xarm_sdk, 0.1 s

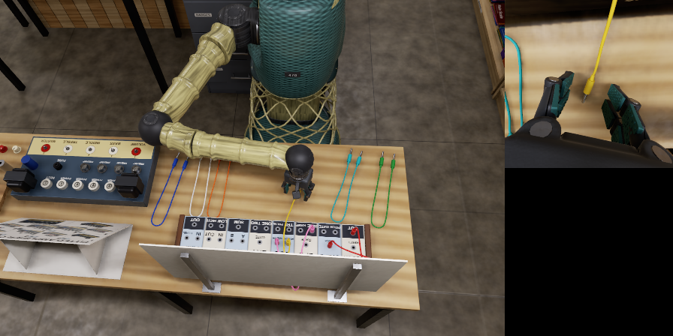R 652 36 886, -3 1 -100, -35 -94 0, 61. Base. Camera 1233 19 2160, -46 -10 -88, -8 99 -7
arm.set_servo_cartesian([651.9, 36.2, 886.0, 180.0, 1.7, -20.2])
arm.set_gripper_position(465)
base.move(0.0, 0.0, 0.0)

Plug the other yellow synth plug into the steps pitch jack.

arm.set_servo_cartesian([652.1, 36.0, 885.8, 180.0, 1.7, -20.2])
arm.set_gripper_position(214)
